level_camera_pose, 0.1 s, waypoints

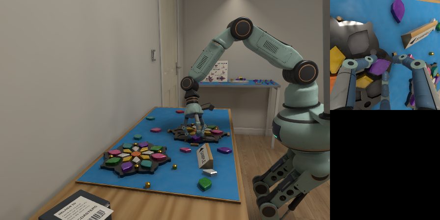R 136 388 957, 7 85 -52, -81 -25 -53, 42, tips 0 -29 147, 23 14 146, -27 16 147. Base. Camera 433, -1 26 96, 100 3 0
R534597489507585448419475447042t500500500i500500500m500500500 B500500500

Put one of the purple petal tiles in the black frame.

R534597489506585448418474448051t500495500i504502500m496502500
